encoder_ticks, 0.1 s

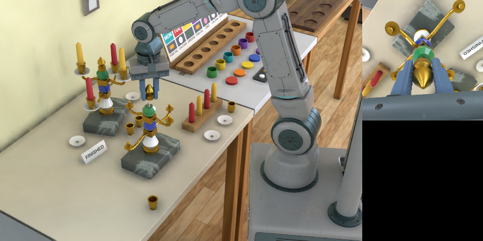R joints 18 14 -1 109 1 56 -131, 483 -146 258, 2 0 -100, 93 36 2, 26. Torso joints 592. Base. Camera 233 1153 1153, 9 -79 -60, -99 -11 -1
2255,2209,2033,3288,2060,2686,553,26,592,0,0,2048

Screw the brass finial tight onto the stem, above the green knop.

2261,2223,2031,3282,2060,2674,544,18,592,0,0,2048
